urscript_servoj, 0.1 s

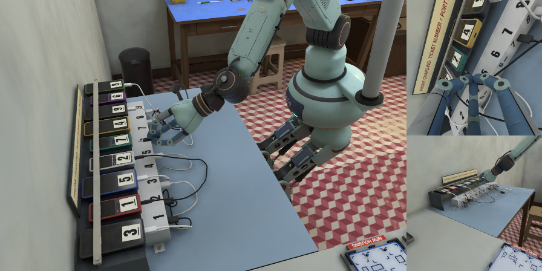R joints -35 35 90 -93 36 -64, 633 286 116, 80 -10 -59, -58 8 -81, 3, tips 0 -12 148, 9 1 146, -8 2 146. Torso joints 203. Base. Camera 659 923 672, -18 -73 -66, -97 25 0
servoj([-0.6027, 0.6097, 1.5672, -1.6238, 0.6366, -1.1163])
rq_move(249)
set_thumb([0.000, -0.012, 0.148])
set_index([0.009, 0.001, 0.146])
set_middle([-0.008, 0.002, 0.146])
set_torso([0.203])
set_base([0.000, 0.000, 0.0000])

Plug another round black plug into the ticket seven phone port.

servoj([-0.6033, 0.6105, 1.5707, -1.6333, 0.6375, -1.1076])
rq_move(255)
set_thumb([0.000, -0.010, 0.147])
set_index([0.002, -0.001, 0.142])
set_middle([-0.001, 0.000, 0.142])
